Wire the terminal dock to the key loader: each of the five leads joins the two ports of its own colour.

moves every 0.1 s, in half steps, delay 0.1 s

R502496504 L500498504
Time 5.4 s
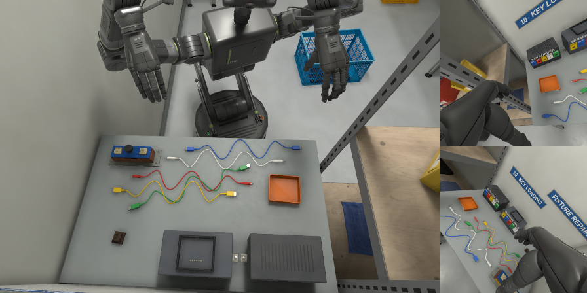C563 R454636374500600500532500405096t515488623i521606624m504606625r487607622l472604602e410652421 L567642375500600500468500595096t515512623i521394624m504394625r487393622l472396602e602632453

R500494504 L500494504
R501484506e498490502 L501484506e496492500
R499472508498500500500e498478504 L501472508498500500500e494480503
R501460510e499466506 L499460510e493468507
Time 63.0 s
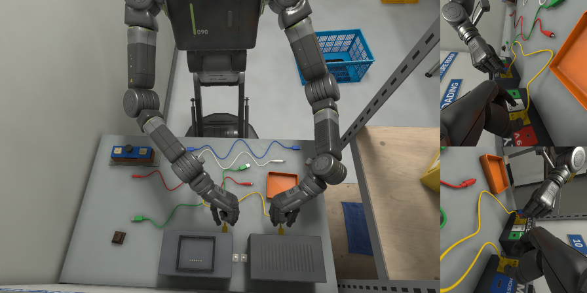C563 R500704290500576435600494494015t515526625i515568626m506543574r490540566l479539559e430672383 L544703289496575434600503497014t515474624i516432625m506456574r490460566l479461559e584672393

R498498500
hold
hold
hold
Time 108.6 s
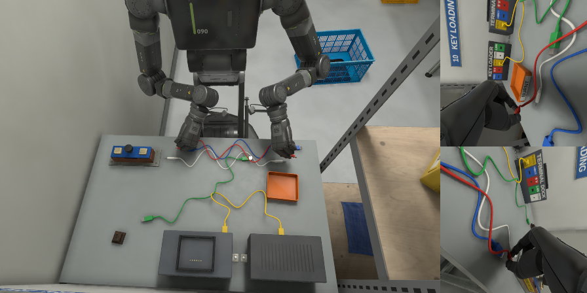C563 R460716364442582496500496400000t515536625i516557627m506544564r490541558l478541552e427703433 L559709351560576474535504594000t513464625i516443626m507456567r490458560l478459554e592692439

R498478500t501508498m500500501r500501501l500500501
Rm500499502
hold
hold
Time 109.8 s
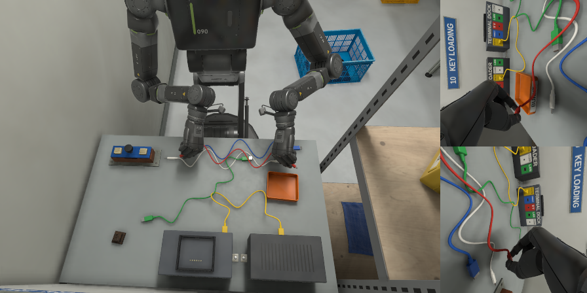C563 R465707349441577475539499408000t515536625i516557627m506544566r490542559l478541553e422698420 L558705338553574459563497577000t514463625i516443626m507456567r490458559l478459554e601684430

R518490444501458506500t500511496i502488496m500501498r499500499l500500499 L495494450504536496500t502487496i502513496m500500497r500499498l500499498
R518492442503458508500t501512496i502487495r499501498 L497494450504536496500t502487496i502515495m500500497r499499498
R518494442503460508500t501513496i502486495m500500498l500501498 L497494448504536496500t502486495m500500498
R520494440501460506500t502514496i502486495r500501498 L497496448506536495500r500500498l500500499
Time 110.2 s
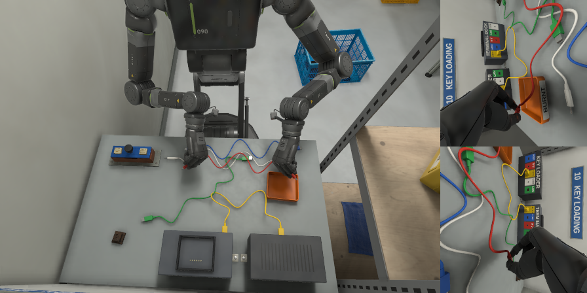C563 R469706338446575461562504422000t514536624i516556626m506545564r490543557l478541552e417694413 L557705328545574449579493560000t514463625i516443627m507456564r490457557l478458552e605677423

R520496440501458506500 L497496448506536495500
R518496444501460506500 L497494452504534496500
R510496463500474504500 L497494468502522496500
L497496488500510498500t502488496i502513495
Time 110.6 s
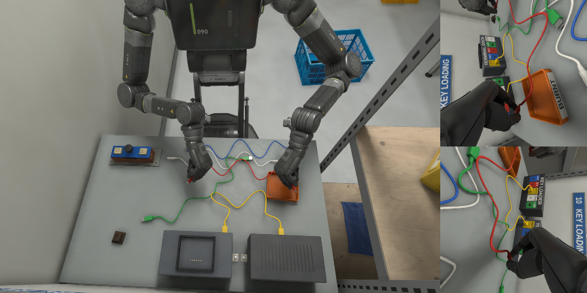C563 R473705326454573449579507439000t514536625i516557626m507545564r490543556l478542551e414689406 L556704319536574443590489542000t514463625i516443627m507455563r490457556l478458551e607671416

Rt502511496i502487496m500501499 Lt502489497i502512496
R498496504t502508497i502491497 Lt501492498i501508497r500500501
Rt501507498i501492498m500500501r500499501l500500501 Lm500500502r500500502l501501502
Rm500499503r500499502l501499502 L498498500
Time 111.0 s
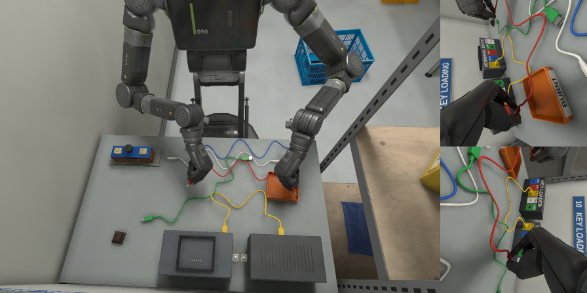C563 R473705326454573449579507439000t514536624i516557627m507545563r490543556l478542551e414689406 L556704319536574442590489541000t513464625i516443626m507455564r490458557l478459551e607671416

Rt501508498 Lm500500503r500501502
R498498502r500500502
hold
R498498504
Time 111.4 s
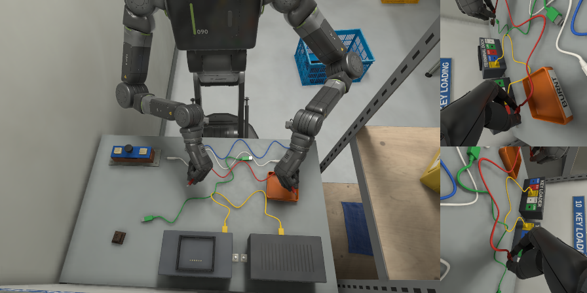C563 R473705326454573449579507439000t514536625i516557627m507544566r490542559l479541553e414689406 L556704319536574442590489541000t513463625i516443626m507455566r490458559l479459553e607671416

hold
hold
hold
Le494508503
Le477532510
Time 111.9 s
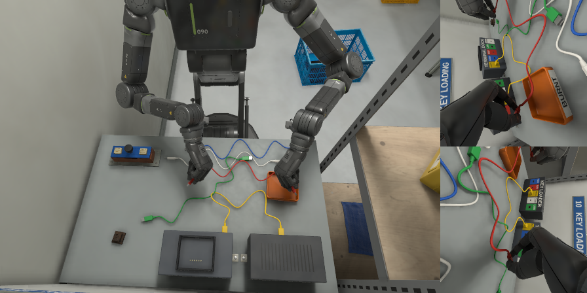C563 R473705326454573449579507439000t514536625i516557627m507544566r490542559l479541553e414689406 L556704319536574442590489541000t513463625i516443626m507455566r490458559l479459553e607672416

Le459554516
Le446564518
Le437564517
Le429562515
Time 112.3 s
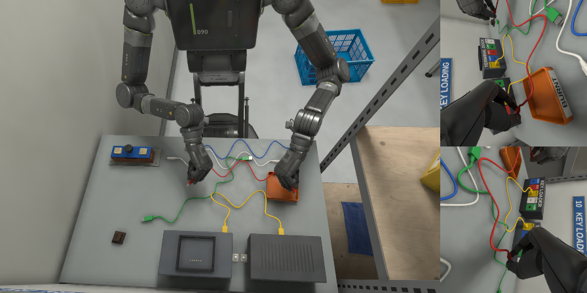C563 R473705326454573449579507439000t514536625i516557627m507544566r490542559l479541553e414689406 L556704319535574442590489541000t513463625i516443626m507455566r490458559l479459553e598682419

Le421560514
Le417554511
Le412548507
Le406544504
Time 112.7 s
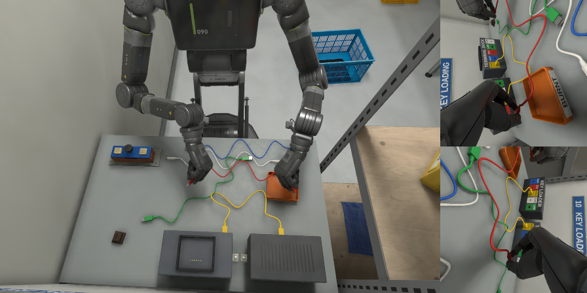C563 R473705326454573449579507439000t514536625i516557627m507544566r490542559l479541553e414689406 L556704319535574442590489541000t513463625i516443626m507455566r490458559l479459553e583693422

Le409536499
hold
R500498502500498500500
hold
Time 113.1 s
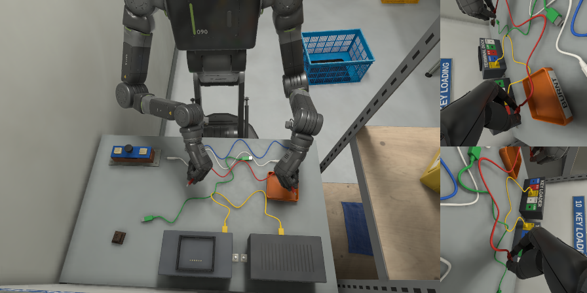C563 R473705326455573449579507439000t514536625i516557627m507544566r490542559l479541553e414689406 L556704319535574442590489541000t513463625i516443626m507455566r490458559l479459553e571697422

hold
hold
R505496485500490502500 L499496488502508500500
R509494467500478504500 L498496476502518498500e509484471
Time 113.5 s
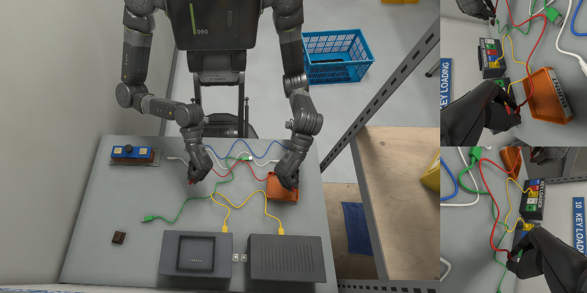C563 R474705326455573448581507441000t514536625i516557627m507544566r490542559l479541553e414689405 L556704318535574442591489540000t513463625i516443626m507455566r490458559l479459553e572697421

R513494450503468506500 L498496460504528496500e515476454
R516494444503462506500m500500501l500500501 L497498454504532496500
R518494440503460506500t501510497i502490497 L497496450506534495500
R518494438501458506500t501511497i502489496m500500499r500500499l500500499 L499496448506534495500
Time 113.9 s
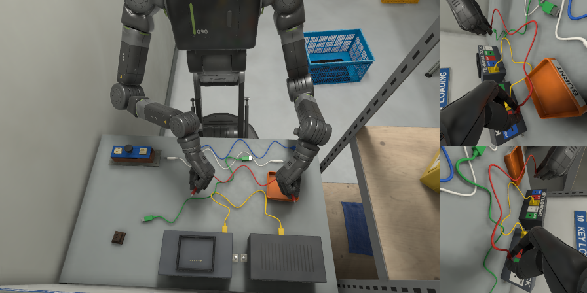C563 R477704315465572440591512461000t514536625i516557627m507544566r490542559l478540554e412682398 L555704309525575438596485522000t513463625i516443626m507455566r490458559l479459553e575692412

R518498438501458508500t501512496i502488496m500500498r500500498l500501498 L498500446504534496500
R514504436501458508500t502513496i502487496m500500497 L498506442504534496500
R509512433503458508500t502514495i502486495r500501498 L498512440504534496500
R503518431503460506500m500501498l500501499 L497516436504534496500r500500501l500500501
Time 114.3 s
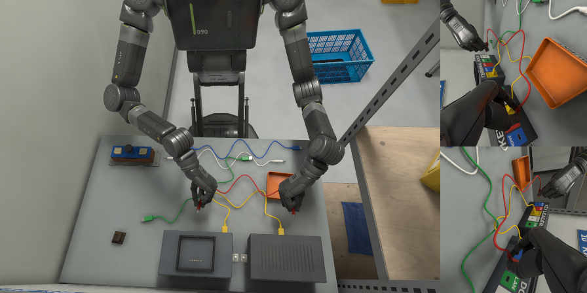C563 R480705302479571433598518488000t514536624i516557627m507544564r490542557l478541552e412673389 L554705298514576436598482499000t513463625i516443626m507455566r490458559l479459553e576683399

R500520438500466504500t502513496 L498520442504530496500t502490497i502510497r499500500
R497518450500474504500 L497518454502522496500t502488497i502511497m500500499r499499499l500499500
R497512472500484502500 L498510476502512498500t502487496i502512496m500500498l500499498
R499502492t502510497i502490497 Lt501489496i501511496m500500497r500499498
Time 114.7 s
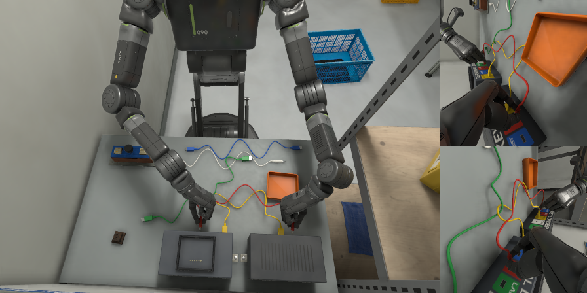C563 R481709291489571431598520506000t514536624i516556626m507545563r490543556l478542551e416667383 L554709288505577436596480483000t514463625i516442627m507455566r490458558l478459553e573673388

Rt501507498i501493498m500499501l501499501 L500496502t501492497i501509497m500500499
Rm500499502r500499501 Lm499500501r500500501l501501501
Rt501508498m500499503r500499502l501499502 Li501508498
Lr500501502
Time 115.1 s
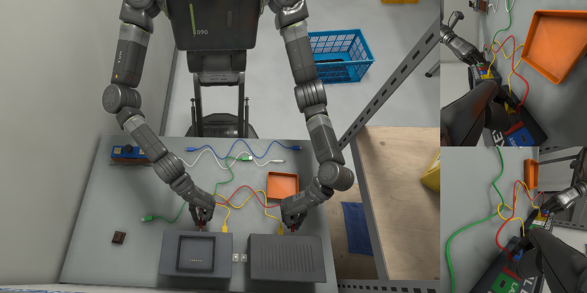C563 R481709292490571431598520506000t514536624i516557627m507544565r490542557l478541552e416667383 L554709288505577436596480483000t514463625i516442626m506455565r490458558l479459553e573673388

hold
hold
L500498504t501492498m500501501l500500501
hold
hold
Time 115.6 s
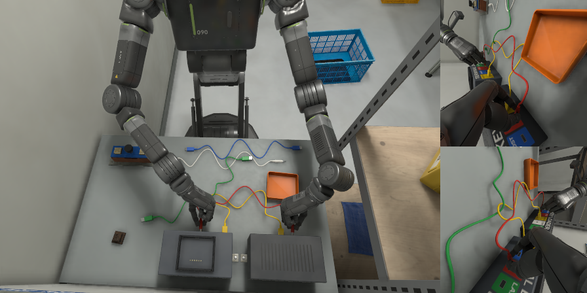C563 R481709291490571431598520506000t514536625i516557627m507544566r490542558l479541553e416667383 L554709288505577436596480483000t514463625i516442627m506456566r490458559l478460554e573673388

hold
R500498500494500501500t502509497i502490497m500500501r500500501 L498496496494498501500t501491498i502510497
R500498498490502501500t502510497i502489497m499500500r499500500 L497494492488498501500t501490497i502511496m500499499r500500499l501500499
R500498498490504501500m500500499r500500499l500500499 L497496490i502512496r500499498
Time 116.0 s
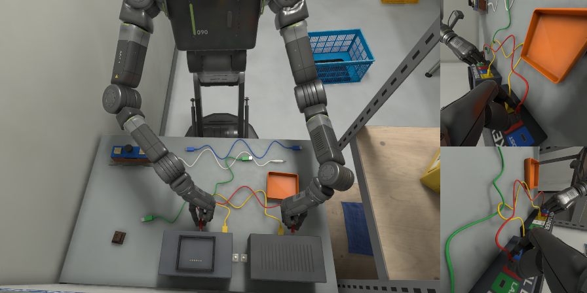C563 R481709291489569429598521506000t514536624i516557627m506544566r490542559l479541553e416668383 L554709287505575434597479484000t514463625i516442627m506456566r490458559l478460554e573674388

R500498498490504501500t501510497m500500498 L499496494494498501500m500499498l500499498
R500498498r500501498 L500498496
R500500498
L500498500
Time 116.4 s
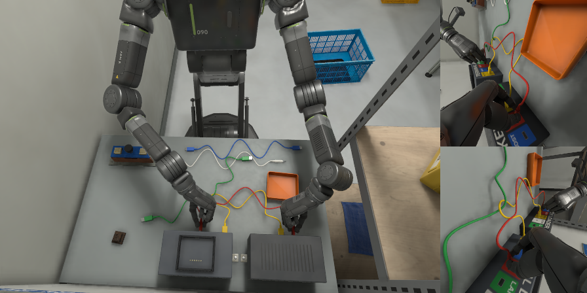C563 R481709290488566426598521503000t514536624i516557627m506544565r490543557l478541552e416669384 L554709286506573432597479486000t513463625i516443626m506455565r490458557l478459552e573674388

R500500498 L500496500
R498498498 L500494500
L498494498
R498494500 Li502511497m500500499r500500499
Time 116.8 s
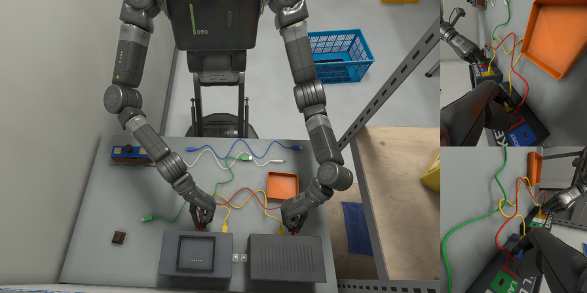C563 R481709290488566426598521503000t514536624i516557627m506544564r490543557l478541552e416669383 L554709286506573432597479486000t513463625i516443626m506455565r490458557l478459552e573674388

L496498498t502488496i502512496
R500496498 L498500498t502487496i502513496r500499499l500500499
R502498498 L498500496t502485495i502515495m500500499
R500498498 L500498496t501483494i502516494
